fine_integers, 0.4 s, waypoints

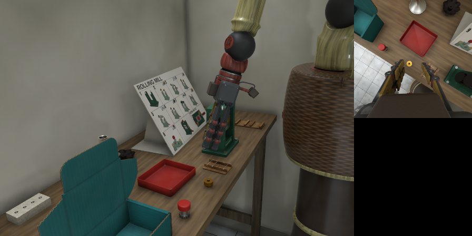R 331 419 148, 24 21 -95, 58 -81 -3, 52. Camera -4 1128 490, 50 -80 -33, -85 -52 -5
33113,41902,14810,-28420,-9020,-4465,5249

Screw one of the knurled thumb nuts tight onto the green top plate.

32770,43852,11433,-29546,-7447,-2359,5249
